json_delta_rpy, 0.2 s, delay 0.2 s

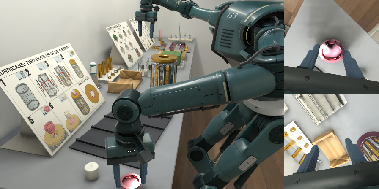R 446 -337 258, 1 1 -100, -89 46 -1, 60. L 450 502 29, 0 0 -100, 97 26 0, 53. Base. Camera 397 949 459, 5 -92 -40, -100 -5 0

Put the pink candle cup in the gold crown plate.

{"left": {"position": {"x": -0.7, "y": -5.0, "z": 25.0}, "grip": 0.41}}
